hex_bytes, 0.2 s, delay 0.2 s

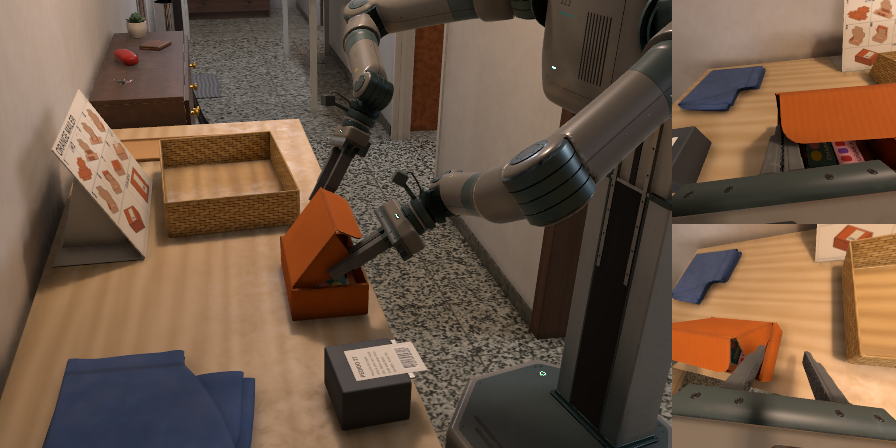R -33 666 1430, -44 81 -38, -23 31 92, 70. L 1 693 1175, -83 54 -16, -21 -4 98, 2. Base. Camera 788, 0 45 89, 100 0 0

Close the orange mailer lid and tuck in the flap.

8C47F67E58E16A187037B800800800800800800FFB800800800
